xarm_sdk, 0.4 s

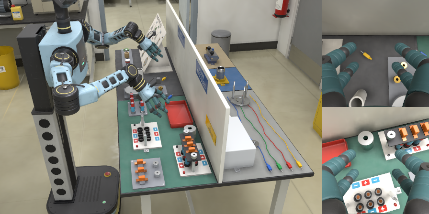R 502 -309 183, 66 -11 -74, -17 -99 0, 60, tips 19 -38 131, 19 38 131, -19 37 131, -19 -38 131. L 501 271 184, 67 5 -74, 8 -100 0, 59, tips 19 38 131, 19 -37 131, -19 -37 131, -19 37 131. Base. Camera 449 -1559 980, 3 84 -53, 100 -5 -2
right.set_servo_cartesian([501.9, -308.6, 183.0, 179.7, -41.9, -9.4])
right.set_gripper_position(454)
right.move_thumb(19.0, -37.8, 131.0)
right.move_index(18.6, 38.1, 131.2)
right.move_middle(-18.6, 37.3, 130.6)
right.move_ring(-18.6, -37.9, 130.7)
left.set_servo_cartesian([501.0, 270.6, 184.3, 180.0, -42.1, 4.5])
left.set_gripper_position(448)
left.move_thumb(18.6, 37.7, 130.9)
left.move_index(18.6, -37.4, 131.1)
left.move_middle(-18.6, -37.4, 131.1)
left.move_ring(-18.6, 37.4, 131.1)
base.move(0.0, 0.0, 0.0)

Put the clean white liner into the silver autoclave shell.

right.set_servo_cartesian([501.2, -309.3, 183.1, 179.9, -41.9, -9.5])
right.set_gripper_position(458)
right.move_thumb(19.0, -38.0, 131.0)
right.move_index(18.6, 38.5, 131.2)
right.move_middle(-18.6, 37.7, 130.7)
right.move_ring(-18.6, -38.3, 130.7)
left.set_servo_cartesian([500.3, 269.9, 184.8, 180.0, -42.1, 4.5])
left.set_gripper_position(452)
left.move_thumb(18.6, 37.6, 130.9)
left.move_index(18.6, -37.8, 131.1)
left.move_middle(-18.6, -37.8, 131.1)
left.move_ring(-18.6, 37.8, 131.1)
base.move(9.4, 29.2, -1.4)
